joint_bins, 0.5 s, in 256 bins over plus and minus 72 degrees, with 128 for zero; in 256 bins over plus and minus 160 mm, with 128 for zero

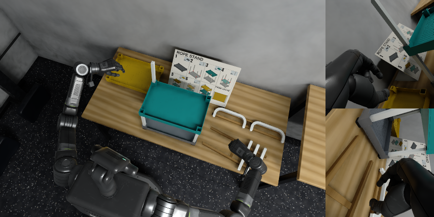R joints 24 66 -9 74 113 -61 -112, 529 -507 112, 56 -7 -82, 22 97 7, 16, tips 15 25 124, 15 68 125, 7 44 74, -10 40 66, -22 39 60. L joints 64 35 -14 75 86 -73 -42, 660 249 306, 32 -39 -86, -52 69 -50, 12, tips 15 -28 124, 15 -66 125, 6 -44 74, -10 -40 66, -22 -39 60. Torso joints 167. Base. Camera 53 -228 1437, 39 14 -91, 33 -94 0

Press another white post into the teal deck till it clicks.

126 127 129 126 126 130 121 41 128 128 128 128 128 128 128 128 128 128 128 128 128 128 128 128 128 128 128 128 128 128 31 128 128 128 128 128 128 128 128 128 128 128 128 128 128 128 128 128 128 128
